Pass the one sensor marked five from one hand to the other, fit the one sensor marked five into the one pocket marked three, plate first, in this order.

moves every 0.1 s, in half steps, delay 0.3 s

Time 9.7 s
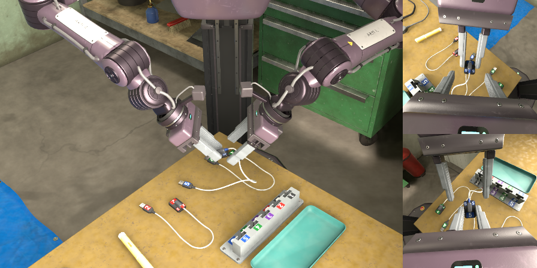C540 R501678450564576495493500400025e405607506 L507677449436577504507500600066e607626496

hold
L499498502500500500460
L501498503500500500460
L501498503500500500460
hold
L499498502500500500460
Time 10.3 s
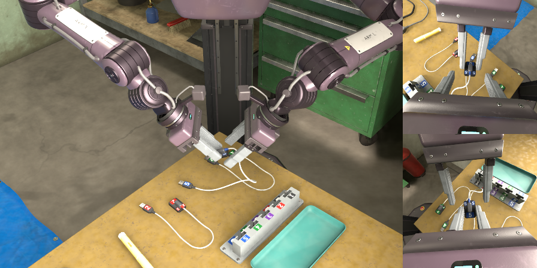C540 R501678450564576495493500400025e405607506 L506678449435576504507500600066e606626496

L499498502500500500462
hold
hold
hold
hold
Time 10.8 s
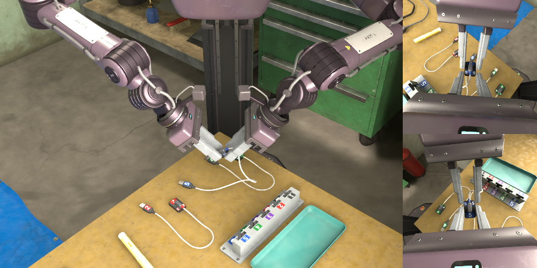C540 R501678450564576495493500400025e405607506 L506678449435576504507500600026e606626496

hold
hold
R499498502500500500513
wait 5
R497498503
R492494503
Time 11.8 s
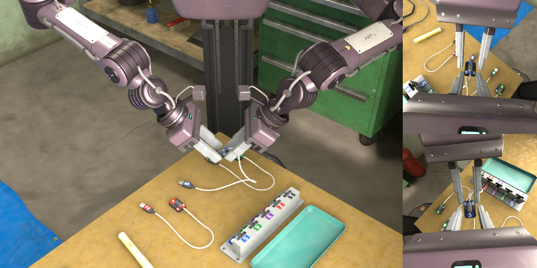C540 R501678450564576495493500400038e405607506 L506678449435576504507500600025e606626496

R483486503
R472478505
R458474510 L500500500497502497500
R443472514 L503500497494502493500
R428472518 L506500492490504489500
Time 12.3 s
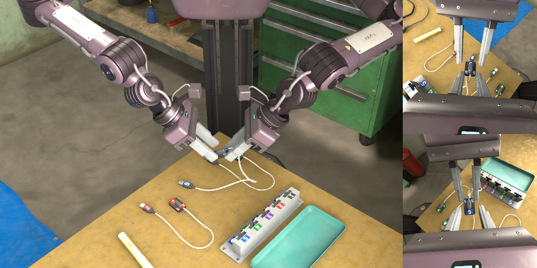C540 R498676450564576495493500400038e403606507 L506678449435576504507500600025e606626496

R417474524 L511502485484508482500
R414474525 L514504480482510477500
R416474526 L515504476481510474500
R431478522 L517504477479512473500
R451486515 L517502477481512474500
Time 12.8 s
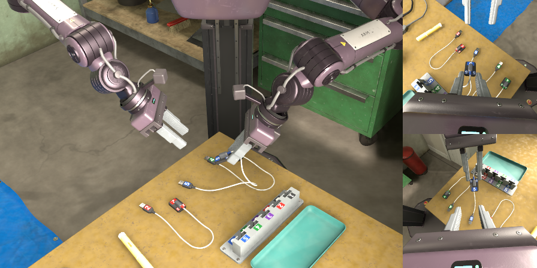C540 R479669454564576495493500400038e393602517 L508679446444583500512509599025e605624493

R474492508 L518502475482512472500e472464470
L518504475483514470500e469452466
L520502476485514471500e467454470
R501498503 L519502478486512472500e466458474
L519502478486512472500e461456474
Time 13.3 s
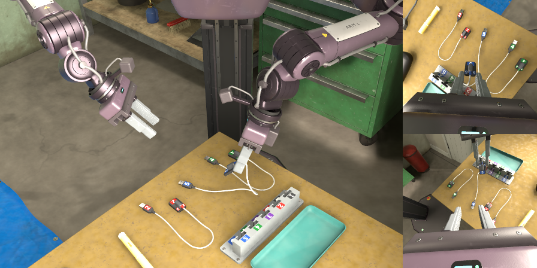C540 R465665458565576495493500400038e385599528 L512681439467594489528521594025e599618486

L519500478487514470500e454458475
L517498477487514470500e453456477
L517500477489514471500e450460480
L519500478490514469500e446462482
L519498478491514467500e438462483
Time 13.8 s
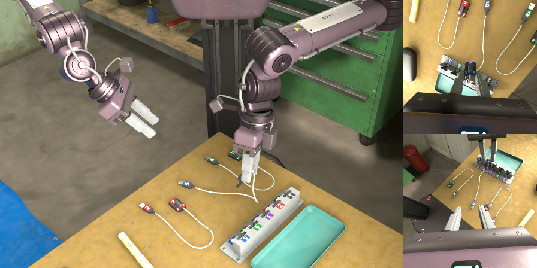C540 R465665458564576495493500400038e385599528 L517681432492597479546522586025e589605479

L519500478492512468500e433466487
L519498478494512469500e433466492
L518498480494514469500e430472495
L518500480496512470500e430478499
L516504485498508475500e443494501
